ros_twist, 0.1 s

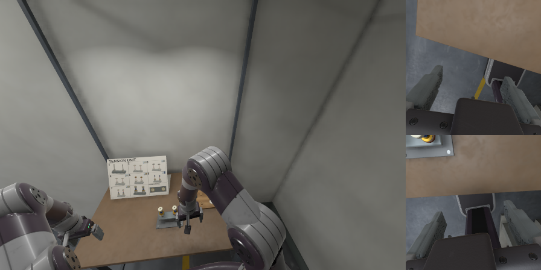R 353 -25 239, -1 -1 -100, 0 -100 1, 94. L 384 432 235, -1 -1 -100, 0 -100 1, 94. Base. Camera 36 -11 965, 81 -19 -56, -23 -97 1

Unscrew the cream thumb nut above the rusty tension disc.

right_twist: {linear: {x: -0.005, y: -0.001, z: 0.002}, angular: {x: 0.00, y: 0.00, z: 0.00}}
right_gripper: {position: 0.094}
left_twist: {linear: {x: -0.004, y: -0.001, z: 0.002}, angular: {x: 0.00, y: 0.00, z: 0.00}}
left_gripper: {position: 0.094}
cmd_vel: {linear: {x: 0.037, y: 0.031}, angular: {z: 0.00}}
